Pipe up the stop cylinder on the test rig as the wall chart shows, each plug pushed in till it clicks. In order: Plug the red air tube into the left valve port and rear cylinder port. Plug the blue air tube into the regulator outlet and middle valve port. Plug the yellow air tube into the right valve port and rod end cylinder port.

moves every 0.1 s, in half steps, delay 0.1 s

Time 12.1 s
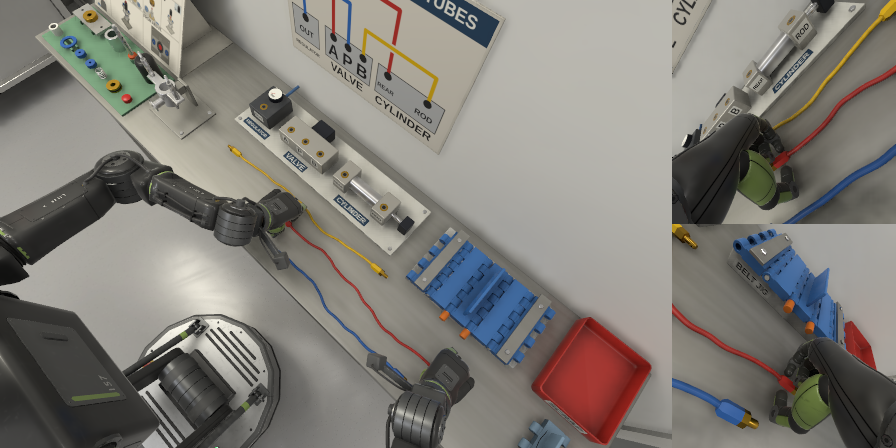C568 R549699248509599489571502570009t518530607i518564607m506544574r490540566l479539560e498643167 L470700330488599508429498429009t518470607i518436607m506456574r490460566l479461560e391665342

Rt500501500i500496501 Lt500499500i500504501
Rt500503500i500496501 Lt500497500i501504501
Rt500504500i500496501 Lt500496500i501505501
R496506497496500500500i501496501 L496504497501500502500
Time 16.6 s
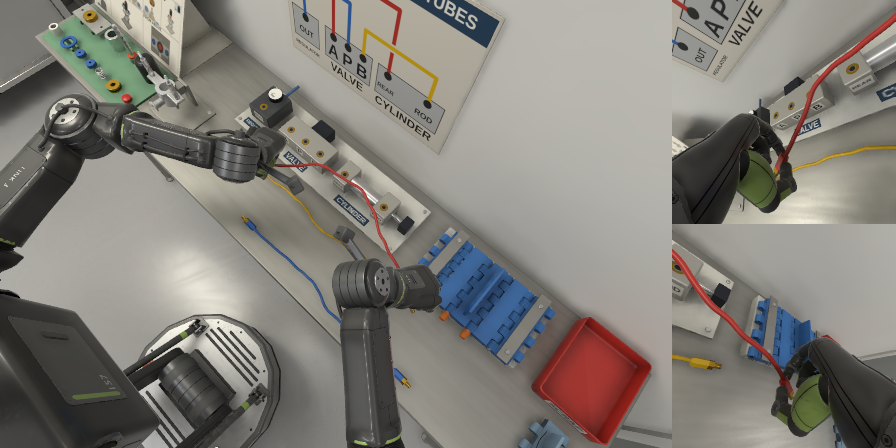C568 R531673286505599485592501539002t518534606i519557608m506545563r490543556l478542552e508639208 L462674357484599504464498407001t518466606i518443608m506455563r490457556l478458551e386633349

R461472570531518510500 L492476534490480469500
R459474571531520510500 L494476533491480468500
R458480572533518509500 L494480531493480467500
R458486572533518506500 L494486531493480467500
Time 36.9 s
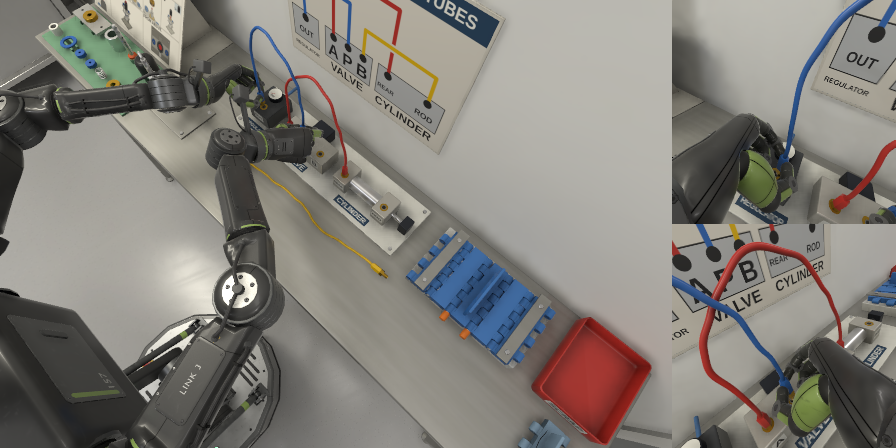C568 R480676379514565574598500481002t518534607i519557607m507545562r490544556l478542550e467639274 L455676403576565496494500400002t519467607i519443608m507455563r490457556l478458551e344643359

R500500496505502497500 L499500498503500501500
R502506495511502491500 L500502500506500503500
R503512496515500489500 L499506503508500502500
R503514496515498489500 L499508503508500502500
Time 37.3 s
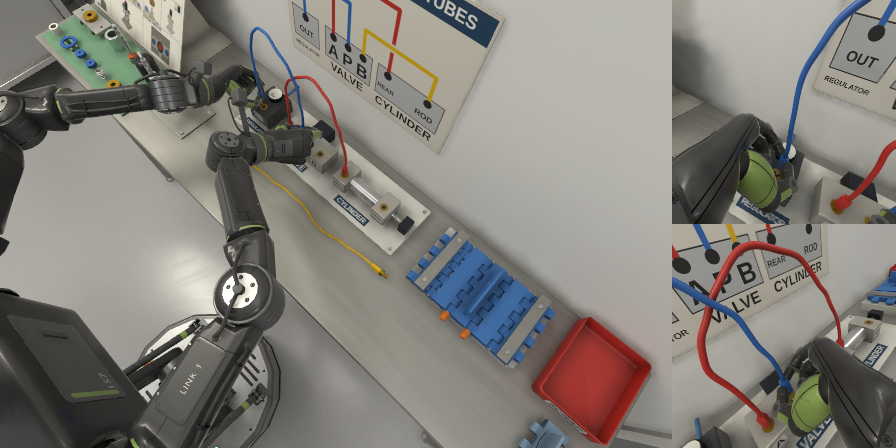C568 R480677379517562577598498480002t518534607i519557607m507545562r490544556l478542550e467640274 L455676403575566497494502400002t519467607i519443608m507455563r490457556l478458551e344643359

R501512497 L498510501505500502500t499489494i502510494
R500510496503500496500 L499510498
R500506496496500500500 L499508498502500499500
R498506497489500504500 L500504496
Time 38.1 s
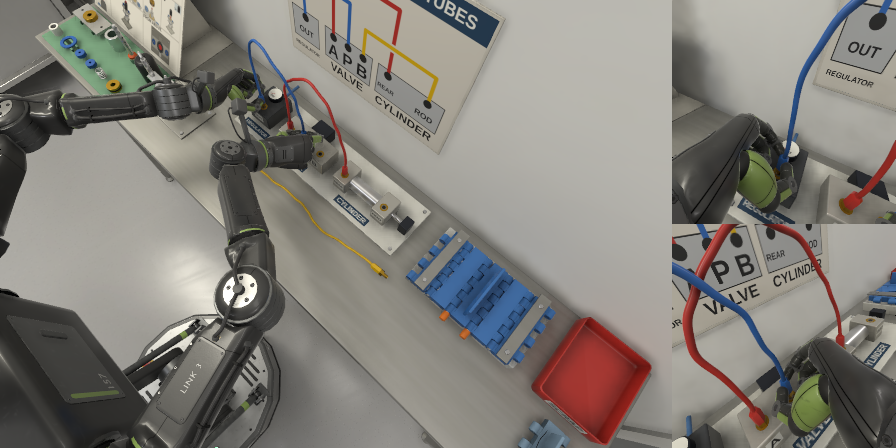C568 R480681379518563575598494481002t518534607i519557607m507545562r490543556l478542550e466642275 L455680404575566500494507400002t518466607i519443608m507455563r490457556l478458551e344646359

R498502497t502518490i504483488 Lt501482489i503516489
Rt502520489i505481486 Lt501480488i501518488
Rt502522487i505480484 Lt502478486i503520486
Lt503477485i505520485
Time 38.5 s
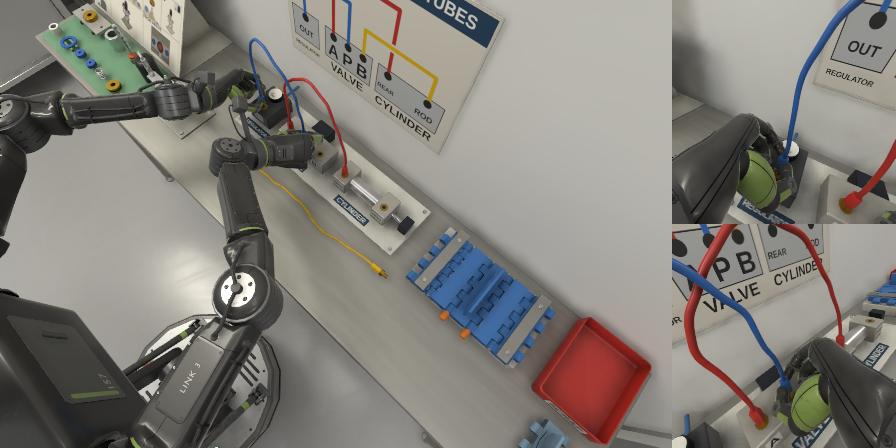C568 R481681379518564575598494481002t518535607i518557607m507545562r490543556l478542550e466642275 L455680404575566500494507400002t518466607i519443608m507455563r490457556l478458551e344646359

Rt502521487 Lt502477485
hold
hold
hold
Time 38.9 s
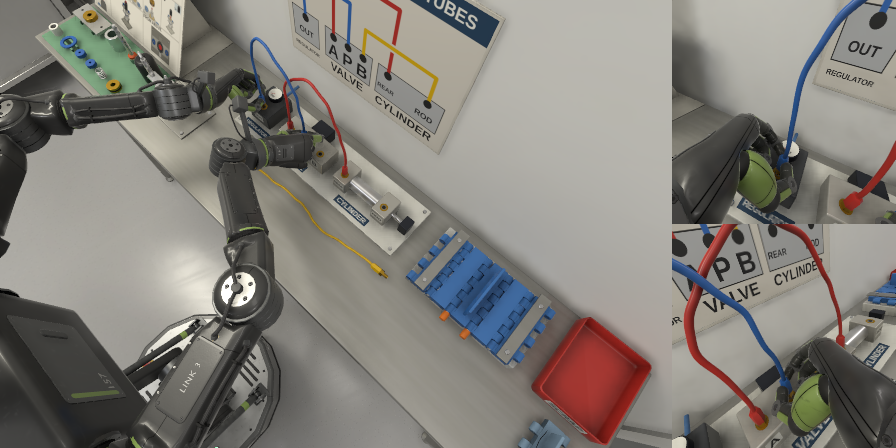C568 R481681379518564575598494481002t518535607i518557607m507545562r490543556l478542550e466642275 L455680404575566500494507400002t518466607i518443608m507455563r490457556l478458551e344646359

hold
R495506496 L500508496
R495512496 L499514494
R494520497 L499520494
R492522498 L499524494
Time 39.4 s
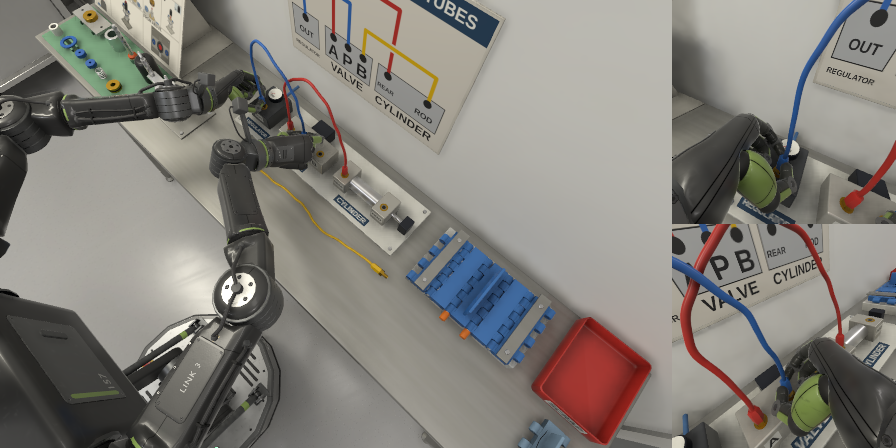C568 R481682379518564575598494481002t518535606i518557607m507545562r490543556l478542550e466642275 L455681404575566500494507400002t518466607i518443608m507455563r490457556l478458551e344646358

R492526498 L499528494
R490530499 L499532494
Rt501521486i505480487 L501530493
hold
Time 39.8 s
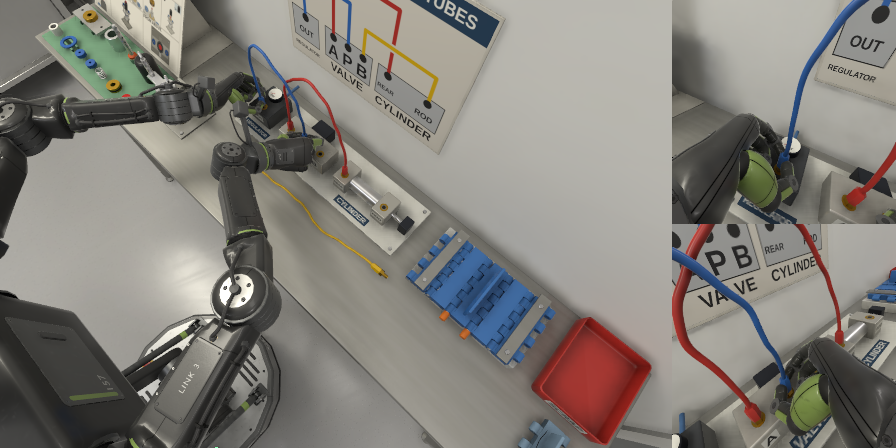C568 R481684379519563575598494480001t521536605i518558607m507545562r490543556l478542550e465644275 L455682404575566501494508400002t520465606i518442608m507455563r490457556l478458551e344648358

hold
hold
hold
hold
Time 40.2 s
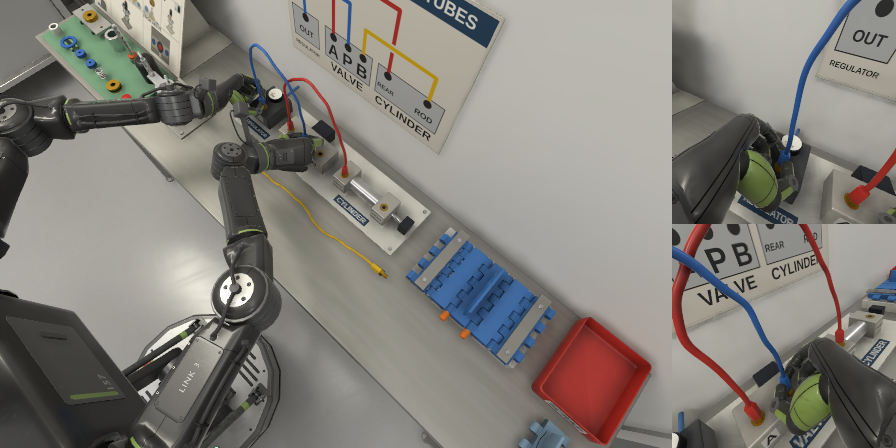C568 R481684379519564575598494480001t521536605i518558607m507545562r490543556l478542550e465644275 L455683404575566500494507400002t520465606i518442608m507455563r490457556l478458551e344648358

L502518495
L503522496
Le504500500
hold
Lt499479487i505522484
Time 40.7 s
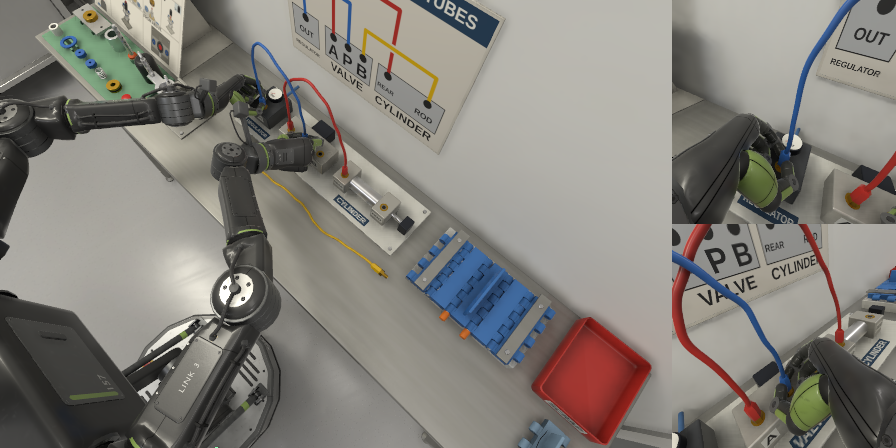C568 R481684379519564575598494480001t521536605i518558608m507545562r490543556l478542550e465644275 L455684404575566500494507400002t521465606i518442608m507455563r490457556l478458551e344647358

hold
hold
R495504498 L502504495
R499494498 L503494496
R499492498t499520487i505479485 L503490496
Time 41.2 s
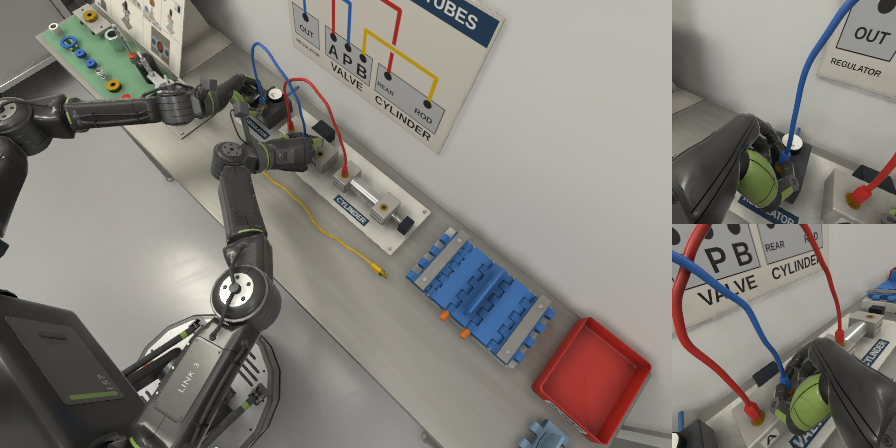C568 R481684379518564574598494481001t521536605i518558608m507545562r490543556l478542550e465644275 L455684404575566500494507400002t521465606i519442608m507455563r490457556l478458551e344647358

hold
R498492497
L502492495
R498494497500500500500t500515491i504483489 Lt499483490i504518488
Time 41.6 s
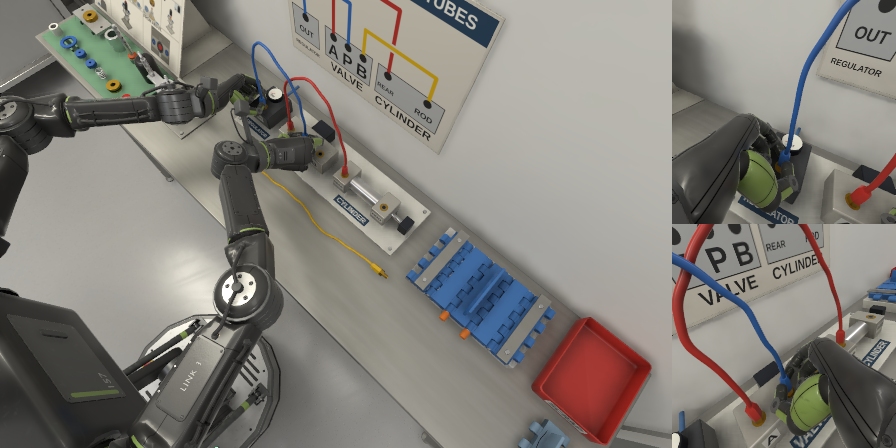C568 R481684379518564574598495481000t520536606i518558608m507545562r490543556l478542550e465643275 L455684404574567500494506400002t520466607i518442608m507455563r490457556l478458551e344647358

Rt500505498i501493497 L502494495t499494497i501507496
R498498497t500499500i500501500 L500496496t500501500i500499500
R499500494t501496501i500503500 L500498496t501504501i500497500
Rt501495501i500505499 L498500497t501506501i500495500
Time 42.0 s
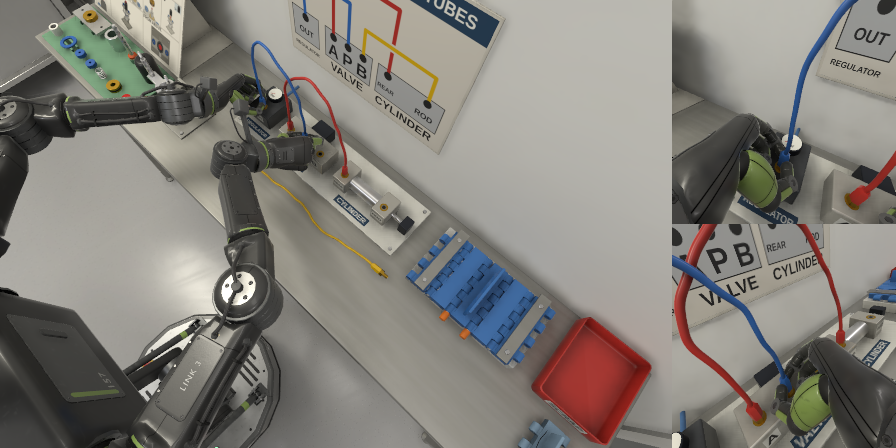C568 R480684379518564575598494481003t520535606i518560609m507545562r490543556l478542550e465643275 L455683404575566500494507400004t520467607i518441608m507455563r490457556l478458551e344647358

R501500493t499491501i499508499m500499505r500498504l501498504 L496500497t499509501i499491499m500501505r500501502l501502502
R499498489t498493501m500498507r500499504l501497504 L490498499t498505500i499492499m500502507r500502507l500501503
R497494479t497496500i499504500m500499508r500498507l500499504 L478494494t497502499i499496500m500501509l501502506
R494488469t498497499i500502500m500500506l500499502 L468488488t498501499i500498500r500501503l500501503
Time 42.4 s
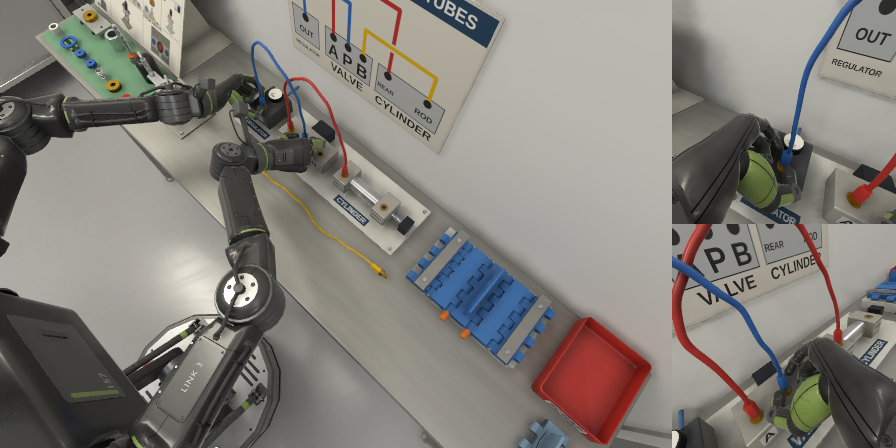C568 R480684378518564574598494481014t519527607i517568608m507544568r490542559l478540554e466643274 L453684404575566500494507400014t519474607i517432607m507457568r490459561l478459553e343647358

R487484457495498498500t498498499i500501500m500500505r500500504l500500502e534500479 L459482480501502506500i500499500m500499504r500500502l501502503
R483480445486494496500r500500502e539498476 L455478468505504513500r500500502l500501503
R481478437478490494500r500500502l501500502e540482473 L455474456509508520500e463472495
R482474432471486493500t499496500i499504500e539460471 L460476449510510526500m500500501r500500502e469466499
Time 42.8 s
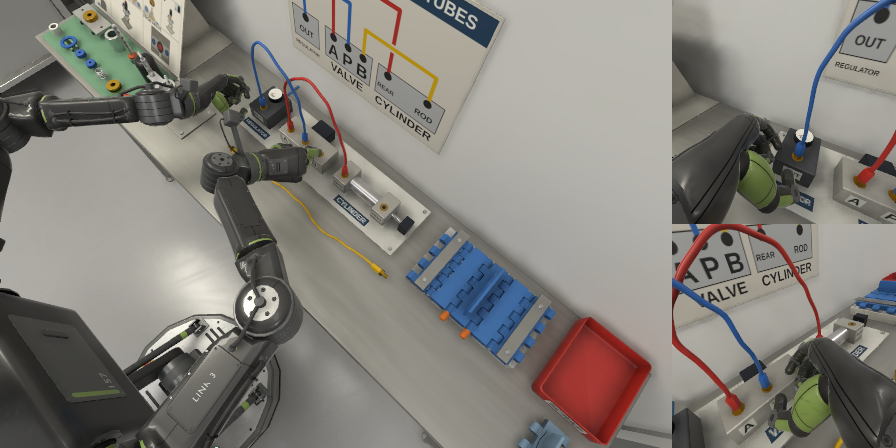C568 R476680366517570569599490486016t517525606i517569608m507544574r490541564l478539556e476640268 L443680398569573500490509401016t517475607i517431608m507456574r490460564l479461558e333643357

R496480431468482493500r500500502l500500502e539454467 L470480455511512528500l500500501
R515494432468478493500l500500502 L481494462509514529500r500500501
R533504436469476494500 L491500471509516529500
R545510438469474494500 L497506479508516527500
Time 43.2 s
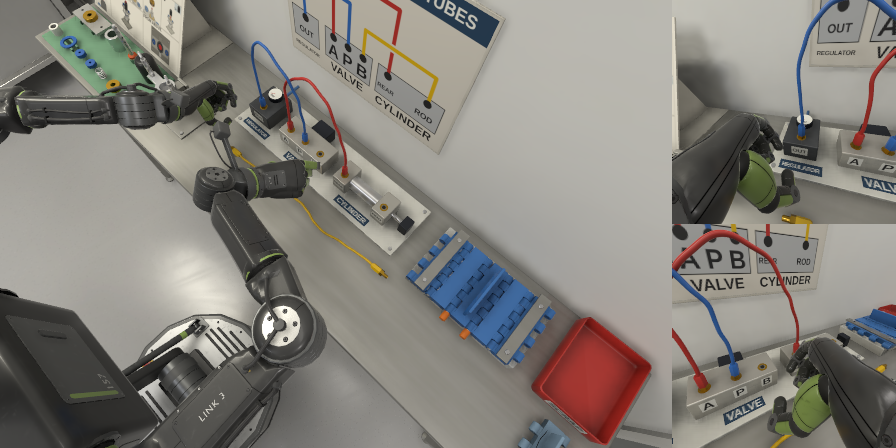C568 R477678353513582556599484502022t516521606i516573608m507544574r490541566l478539558e483633262 L438678390554584500480513403016t517475607i517431608m506456574r490460566l478461559e330639357

R550512438471472493500 L501510481507516526500
R550510438472474495500l500500501 L502508483507516526500
R550510438472474495500 L499506482507516526500
R550508438472474495500 L499508482507516526500
